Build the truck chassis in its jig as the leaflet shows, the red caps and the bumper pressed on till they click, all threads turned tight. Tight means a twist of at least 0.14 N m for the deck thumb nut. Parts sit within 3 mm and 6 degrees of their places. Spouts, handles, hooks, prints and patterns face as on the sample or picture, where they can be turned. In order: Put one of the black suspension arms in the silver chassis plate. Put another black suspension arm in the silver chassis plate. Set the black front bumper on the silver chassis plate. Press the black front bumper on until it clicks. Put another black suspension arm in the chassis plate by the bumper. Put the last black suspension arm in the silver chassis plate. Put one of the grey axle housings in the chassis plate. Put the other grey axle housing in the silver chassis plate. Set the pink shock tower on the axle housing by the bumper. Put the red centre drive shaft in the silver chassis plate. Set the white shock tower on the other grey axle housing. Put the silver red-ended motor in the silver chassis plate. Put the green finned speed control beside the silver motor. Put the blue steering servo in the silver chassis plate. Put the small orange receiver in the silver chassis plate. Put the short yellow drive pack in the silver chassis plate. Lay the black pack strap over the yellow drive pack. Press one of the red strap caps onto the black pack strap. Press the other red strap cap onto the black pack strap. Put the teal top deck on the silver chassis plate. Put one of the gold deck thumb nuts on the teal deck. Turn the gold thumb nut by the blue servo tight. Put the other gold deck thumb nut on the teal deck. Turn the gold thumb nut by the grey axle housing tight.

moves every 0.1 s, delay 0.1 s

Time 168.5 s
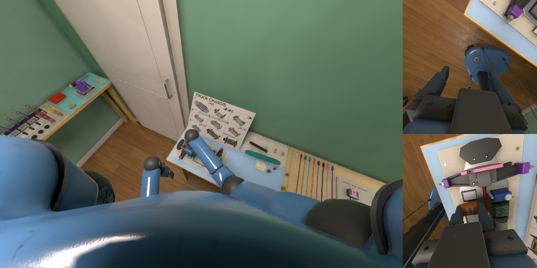C560 R481711335494600499544504589036e532644270 L442708298500600500599500489094e449644218

R495518501
R498507501
R499503501
hold
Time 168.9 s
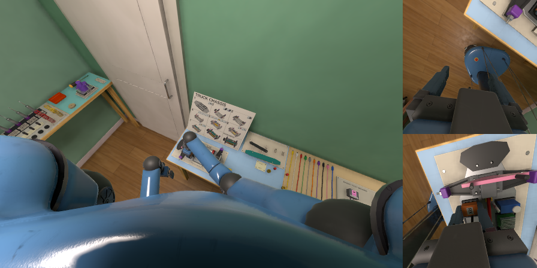C560 R478718335493600499544504589035e529642273 L442708297500600500599500489094e449644218

hold
hold
R500500500
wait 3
R500502500
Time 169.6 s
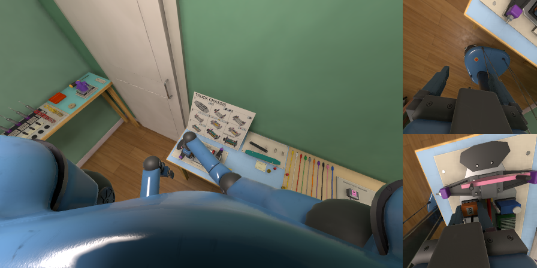C560 R478718335493600499544504589035e529642274 L442708298500600500599500489094e449644218

R501504500
R502503500
R502502501
R503501501
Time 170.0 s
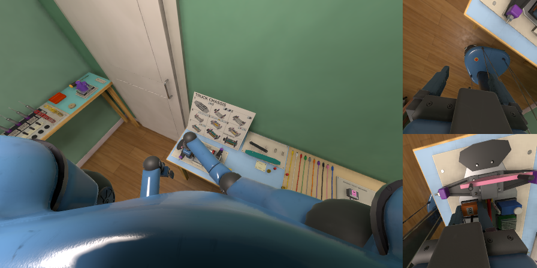C560 R478719336493600499544504590035e529642274 L442708298500600500599500489094e449644218

R505502501
R503502501
R503504500501500498500
R501505500501499495500
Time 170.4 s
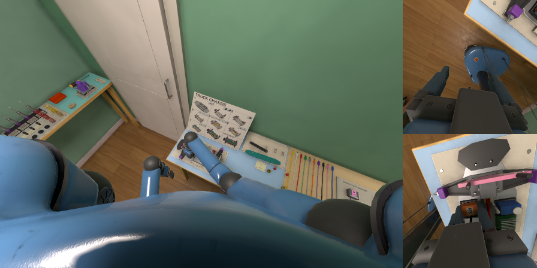C560 R479719336492600498544505589035e529642274 L442708298500600500599500489094e449644218

R499506499501499493500
R499504499501500495500
hold
hold
